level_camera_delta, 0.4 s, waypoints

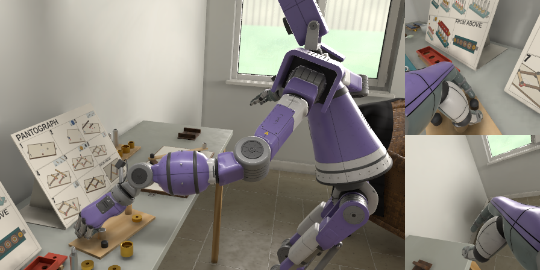R 271 421 1896, -81 58 12, 15 0 99, 19, tips 15 23 124, 15 71 126, 7 44 74, -10 40 66. L -286 577 914, -35 88 31, 66 0 76, 16, tips 15 -25 124, 15 -68 126, 6 -43 74, -10 -40 66. Base. Camera 1422, 1 30 95, 100 -4 0

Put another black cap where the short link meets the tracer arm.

R500500500500500500499t500500500i500501499m500500499r500500500 L500500500500500500489t500493500i500510500m500500500r500500500 B500500500
